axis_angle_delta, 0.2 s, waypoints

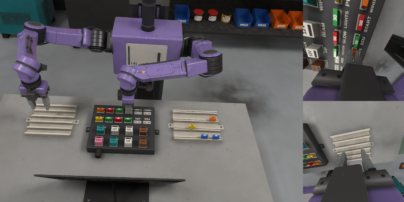R 481 -414 147, 0 0 -100, 2 -100 0, 46. L 403 -64 58, 0 0 -100, -100 -2 0, 8. Base. Camera 1230 15 1030, -68 2 -74, -3 100 5

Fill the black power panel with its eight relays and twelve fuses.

right position: 0.0 0.0 0.0
left position: 0.0 0.0 0.0; rotation: 0.45 -0.78 -0.44 0.1; gripper: 0.0
base: 0.0 0.0 0.0
